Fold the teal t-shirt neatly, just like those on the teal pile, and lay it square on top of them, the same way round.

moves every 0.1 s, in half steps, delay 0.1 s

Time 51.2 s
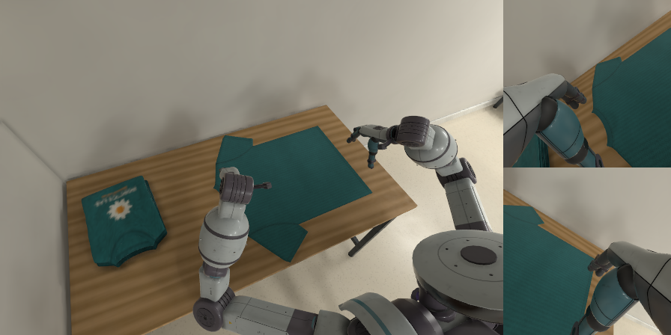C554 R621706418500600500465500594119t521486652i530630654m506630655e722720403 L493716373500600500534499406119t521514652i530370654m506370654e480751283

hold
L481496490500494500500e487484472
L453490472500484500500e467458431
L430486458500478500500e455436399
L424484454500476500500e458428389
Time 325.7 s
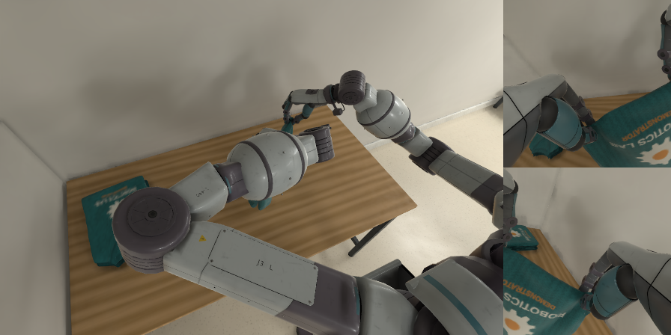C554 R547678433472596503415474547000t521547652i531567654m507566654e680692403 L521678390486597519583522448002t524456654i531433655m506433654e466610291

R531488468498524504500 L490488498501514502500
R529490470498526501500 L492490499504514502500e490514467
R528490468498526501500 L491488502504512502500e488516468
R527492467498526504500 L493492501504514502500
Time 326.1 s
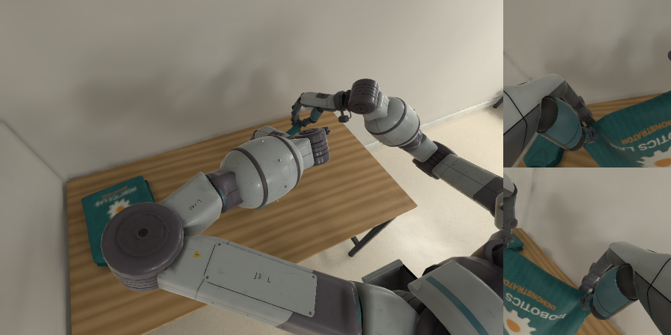C554 R553675426471595507426472561000t520547652i531567654m505566654e684695400 L519676390487597522577524441002t524456654i531433655m506433654e464610284

R528496465498526504500 L494494502503514503500
R528498465500526503500 L497496503503514503500
R527498464498526501500 L497498505501512502500
R524500464497526503500 L495500504503512500500
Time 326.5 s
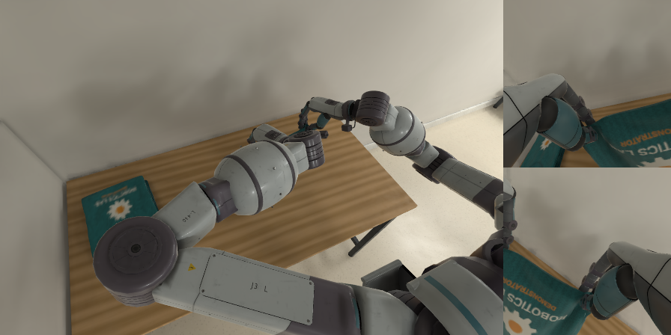C554 R558674420469594512438471573000t520547652i531567654m505566655e685699398 L518675390487596524571526435002t524456654i531433655m506433654e463612279

R520500465497524503500 L497500505504512502500
R517502467498522501500 L498500504504512502500
R514502470500520500500 L500500506501510502500
R512502474500516500500 L501500504501510502500
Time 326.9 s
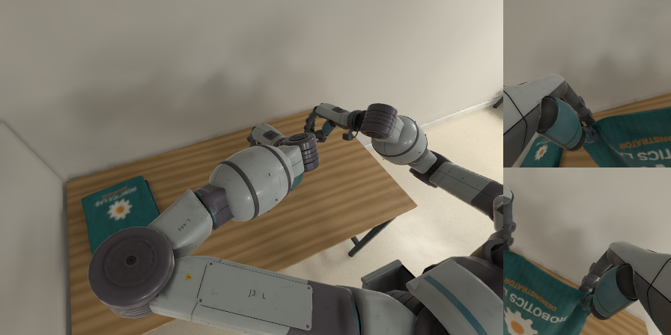C554 R563675413469594516454471584000t520547652i531567654m505566655e683702396 L517675392488596527564528429002t525456654i531433655m506433654e462614275

R512500480498514501500 L501500504501508502500
R510500484498512501500 L501500504503506500500
R507500486500510500500
R502500490500506500500 L501500502500504500500
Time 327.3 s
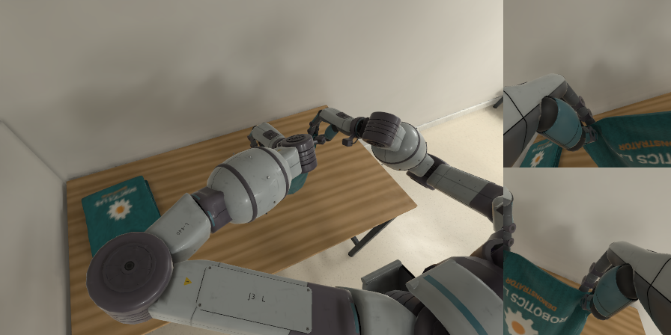C554 R565675409469593518463470588000t520547652i531567654m505566655e681704394 L518675393489595529561529426002t525456654i531433655m506433654e461615273

R500500494
hold
hold
hold
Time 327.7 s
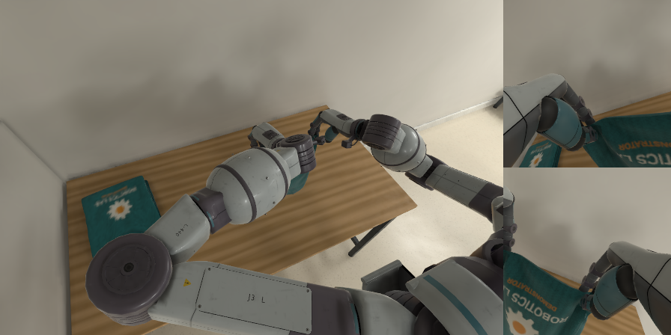C554 R565675408469593519464470589000t520547652i531567654m505566655e679705394 L518675393489595528560529425002t525456654i531433655m506433654e461615273

hold
hold
hold
hold
hold
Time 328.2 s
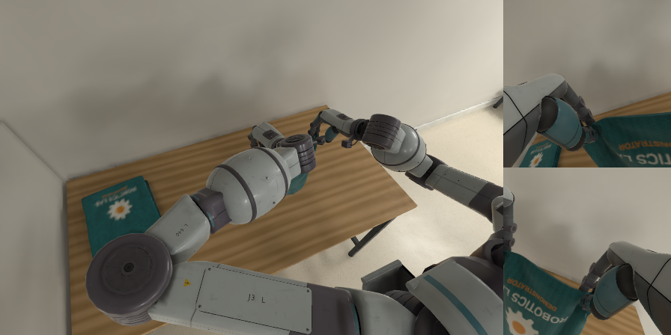C554 R565675408469593519464471589000t520547652i531567654m505566655e679705394 L518675393489595529560529425002t525456654i531433655m506433654e461615273

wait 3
Le496520495
Le495540497
Le495548497
R500500500 Le496548498
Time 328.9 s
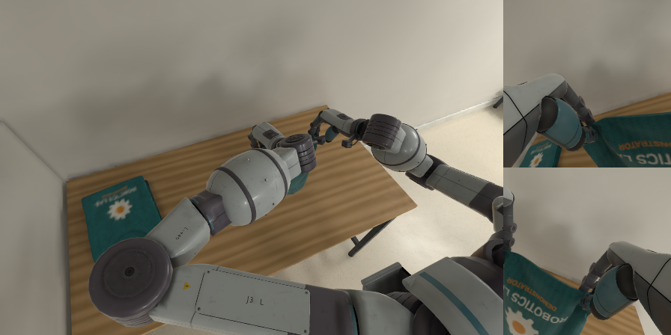C554 R565675408469593519464471589000t520547652i531567654m505566655e679704394 L518675393489595528560529425002t525456654i531433655m506433654e461618272

Le497546500
Le497546500
Le499548498
L500496500503500500500e500546497
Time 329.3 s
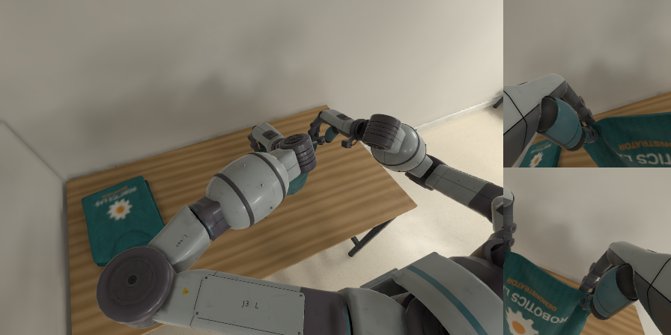C554 R565675408469593518464471589000t520547652i531567654m505566655e679705394 L518675393489595528560529425002t525456654i531433655m506433654e460628272

Le502546499
Le501548502
Le503546503
Le504546502
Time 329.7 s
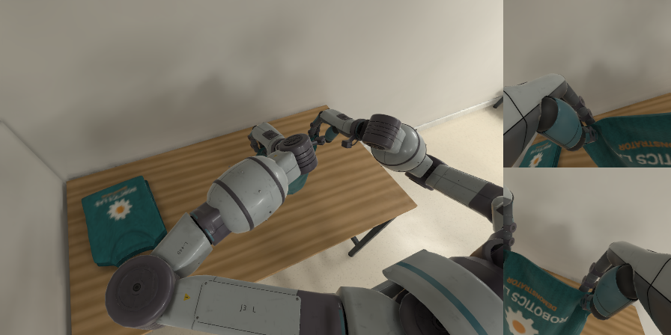C554 R565675408469593519464470589000t520547652i531567654m505566655e679705394 L518674393489595529560530426002t525456654i531433655m506433654e460638272

Le505548503
Le507548505
L500502500e507550505
Le510550505
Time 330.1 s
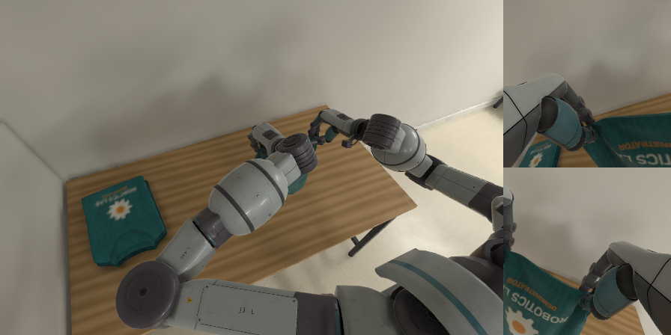C554 R565675408469593519464471589000t520547652i531567654m505566655e679705394 L518675393489595529560529425002t525456654i531433655m506433654e461647273

Le512552505
Le514554507
Le515554508
Le516556510
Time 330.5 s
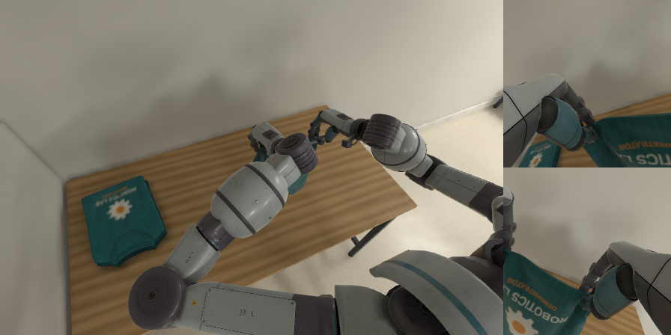C554 R565675408469593519464471589000t520547652i531567654m505566655e679704394 L518675393489595529560529426002t525456654i531433655m506433654e463658273

Le518558511
Le520560512
Le524560513
Le527560513
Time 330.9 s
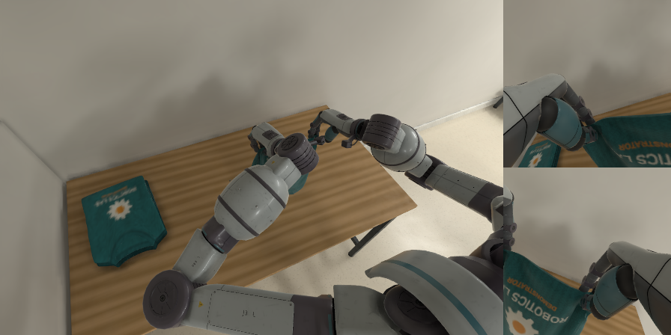C554 R565675408469593519464471589000t520547652i531567654m505566655e679705394 L518675393490595529560529425002t525456654i531433655m506433654e467670275

Le529564515
Le533566517
Le535566520
Le539564522
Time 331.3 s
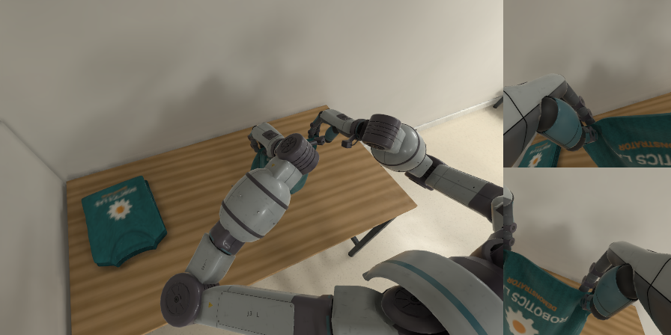C554 R565675408469593519464471589000t520547652i531567654m505566655e679705394 L518675393490595529560529425002t525456654i531433655m506433654e472683278

Le544566523
Le546564524
Le551564525
L500500500e555562527
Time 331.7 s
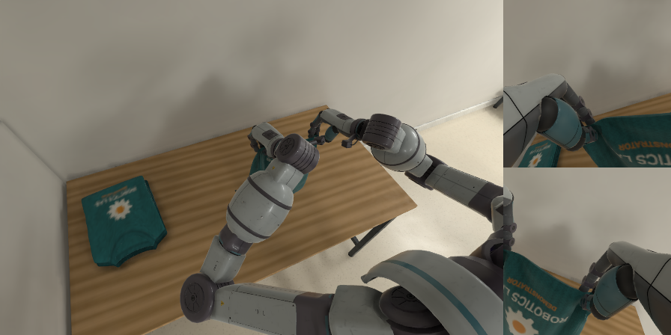C554 R565675408469593519464471589000t520547652i531567654m505566655e679705394 L518675393490595529560529425002t525456654i531433655m506433654e481696282

Le556560529
Le559558529
Le555550527
hold
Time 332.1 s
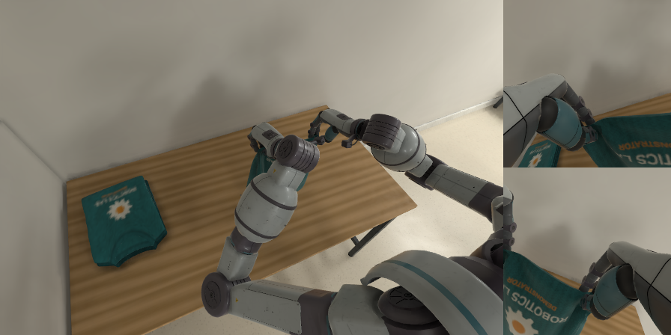C554 R565675408469593519464471589000t520547652i531567654m505566655e679705394 L518675393490595529560529425002t525456654i531433655m506433654e492709287

hold
hold
hold
hold
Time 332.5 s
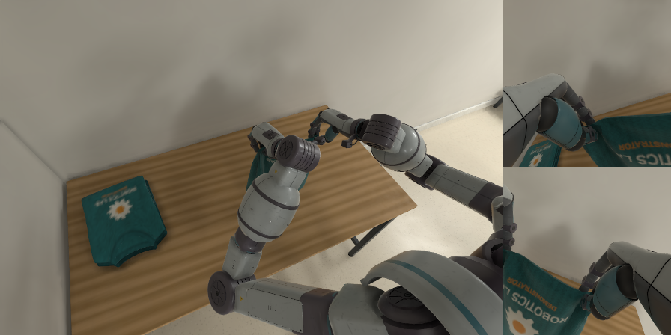C554 R565675408469593519464471589000t520547652i531567654m505566655e679705394 L518675393489595529560530425002t525456654i531433655m506433654e496712289

hold
hold
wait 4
Le512510505
Le534526515
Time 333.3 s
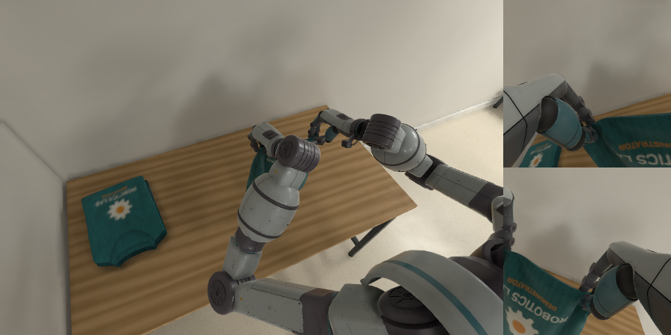C554 R565675408469593519464471589000t520547652i531567654m505566655e679705394 L518675393489595529560530426002t525456654i531433655m506433654e496712289

Le553540525
Le563542530
Le564540532
Le567538532
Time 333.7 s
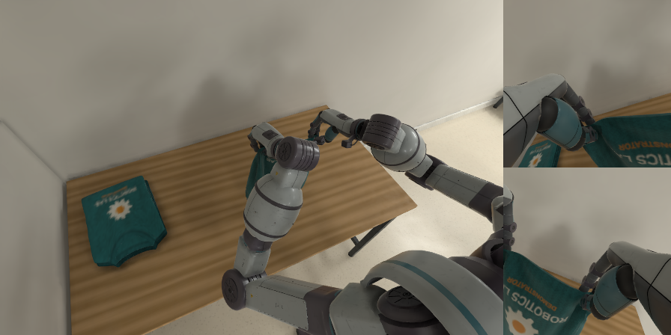C554 R565675408469593519464471589000t520547652i531567654m505566655e679705394 L518675393490595529560530425002t525456654i531433655m506433654e505719293

Le568534534
Le568530534
Le570528532
Le571524534
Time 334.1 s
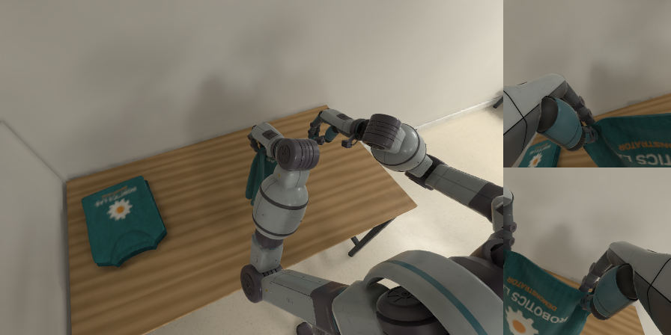C554 R565675408469593519464471589000t520547652i531567654m505566655e679705394 L518675393490595529560530425002t525456654i531433655m506433654e519727299

Le572522535
Le564516532
hold
hold
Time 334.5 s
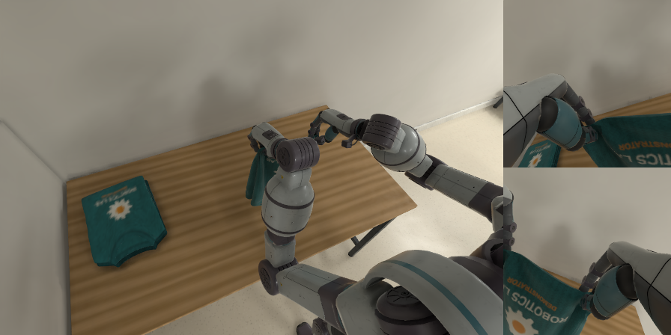C554 R565675408469593519464471589000t520547652i531567654m505566655e679705394 L518675393490595529560529425002t525456654i531433655m506433654e534731305

hold
hold
hold
hold
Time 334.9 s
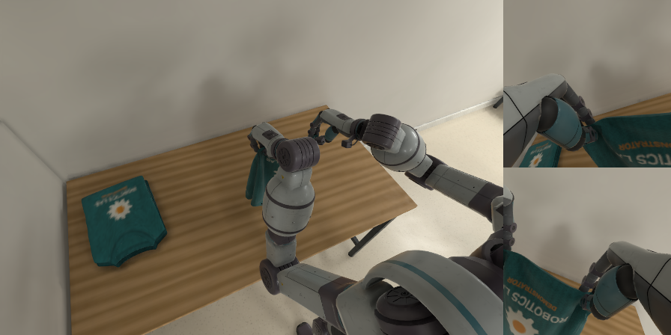C554 R565675408469593519464471589000t520547652i531567654m505566655e679705394 L518675393489595529560530425002t525456654i531433655m506433654e535732306

hold
hold
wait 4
B500501500
B500503501
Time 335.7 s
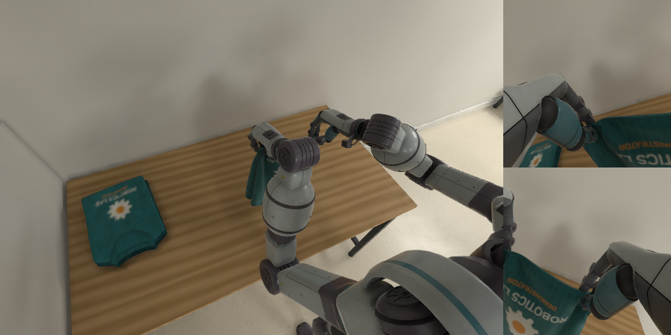C554 R565675408469593519464471589000t520547652i531567654m505566655e679705394 L518675393489595529560530425002t525456654i531433655m506433654e535732306

B501507502
B501510502
L496500498 B501513503
B501515504
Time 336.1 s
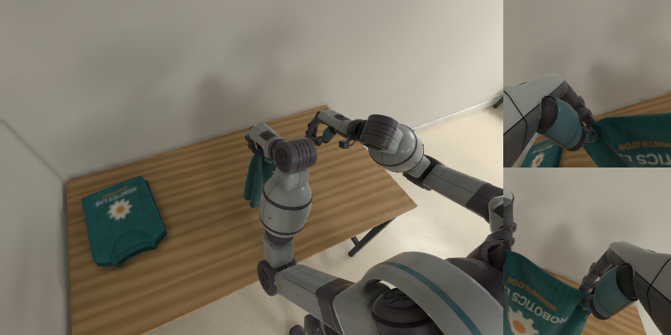C554 R562675407469593518464471588000t520547652i531567654m505566655e676705394 L515675392489595529560530426002t525456654i531433655m506433654e533732305

B501518505
B502520505
B502523505
B502525506
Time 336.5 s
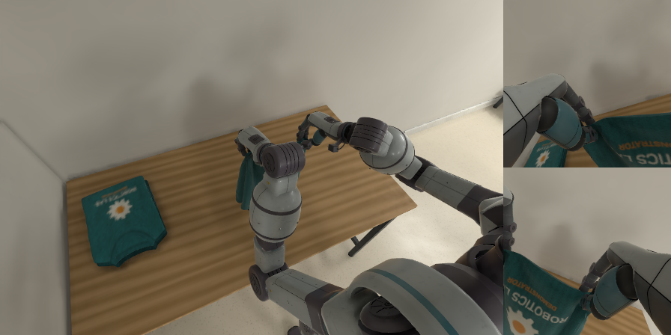C554 R553675403469593518462470588000t520547652i531567654m505566655e668705392 L506675387488595529561530427002t525456654i531433655m506433654e526732301

B502528507
B502530508
B503532508
B503534508
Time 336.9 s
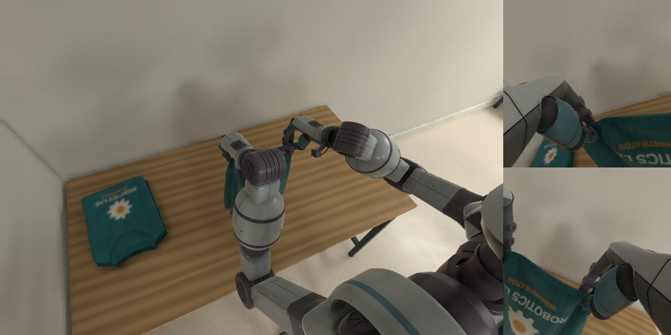C554 R541675399469593517461471587000t520547652i531567654m505566655e656705389 L494675382488595529562530428002t525456654i531433655m506433654e515732296

B503535509
B503537509
B503538510
B503540510
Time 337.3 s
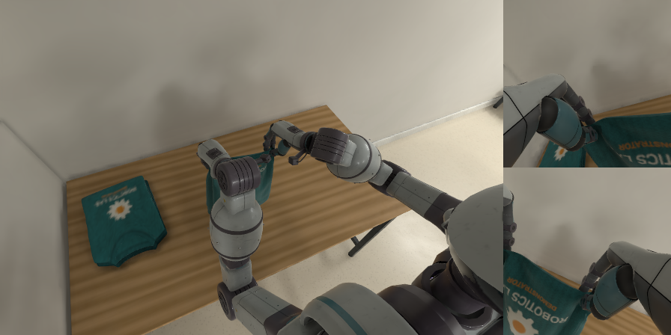C554 R523675391468593517459471586000t520547652i531567654m505566655e639705385 L476675373487595528564530429002t525456654i531433655m506433654e501732288

B503541510
B503541510
B503542510
B503542511
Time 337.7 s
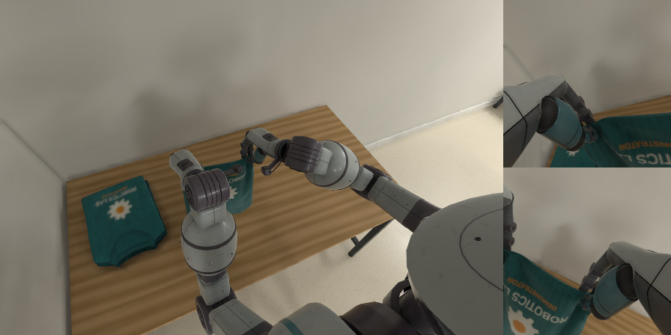C554 R503675382468593516456471585000t520547652i531567654m505566655e620705379 L457675363487595528566530431002t525456654i531433655m506433654e485732279

B503543511
B503542511
B503542510
B503542510
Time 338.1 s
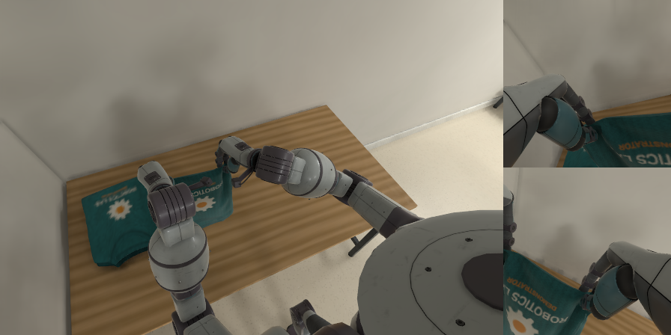C554 R484675372467593515453471583000t520547652i531567654m505566655e601705373 L438675351486595528568530433002t525456654i531433655m506433654e468732269

B503542510
B503540510
B503539510
B503538510
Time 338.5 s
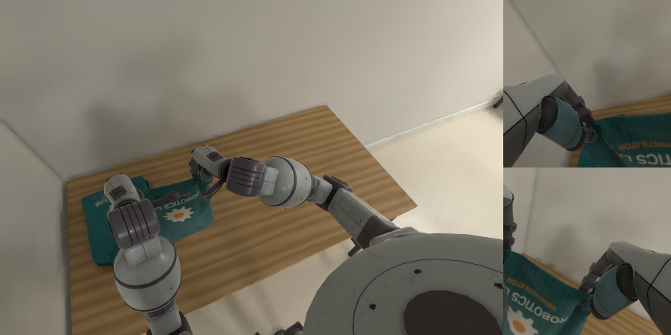C554 R465675362467593514451471582000t520548652i531567654m505566655e582705367 L420675340485595527570530435002t525456654i531433655m506433654e452732258

B503537509
B503535508
B503534508
B503532508
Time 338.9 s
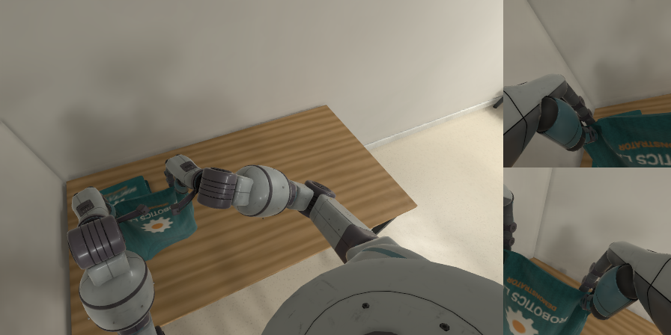C554 R449675353467593513449471581000t520548652i531567654m505566655e565705360 L404675330484595527572530437002t524456654i531433655m506433654e438732249

B502530508
B502527507
B502525506
B502522505
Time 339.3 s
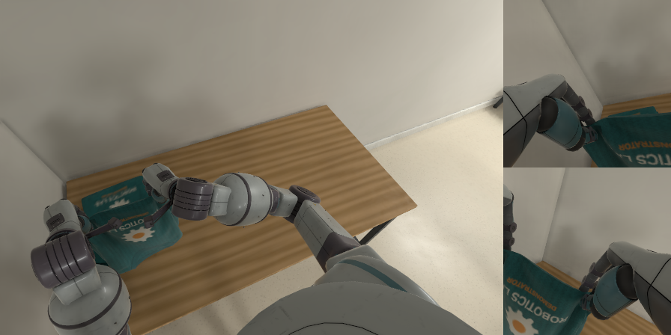C554 R436675345466593512447471580000t520548652i531567654m505566655e551705355 L392675321484595527573530439002t524456654i531433655m506433654e427732240

B502520505
B501517505
B501515504
B501512503
